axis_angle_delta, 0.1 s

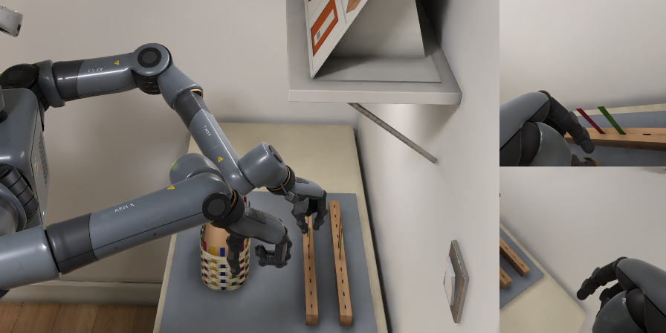R 518 -373 305, 0 0 -100, 100 0 0, 45, tips 17 5 123, 27 88 125, 6 44 74, -13 40 67. L 688 -53 130, 7 -3 -100, -89 -45 -4, 1, tips 17 -34 124, 25 -59 125, 6 -43 74, -13 -40 67. Base. Camera 332 -1339 1134, 14 83 -54, 99 -17 0

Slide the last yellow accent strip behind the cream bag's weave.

right position: -0.1 0.0 0.0; gripper: 4.5; thumb: 0.0 0.0 0.0; index: 0.0 0.0 0.0; middle: 0.0 0.0 0.0; ring: 0.0 0.0 0.0
left position: -0.1 0.0 -0.2; rotation: -0.28 -0.95 -0.16 0.2; gripper: 0.0; thumb: 0.0 -0.5 0.0; index: 0.0 0.4 0.0; middle: 0.0 0.0 0.1; ring: 0.0 0.0 0.1
base: 0.0 0.0 0.0
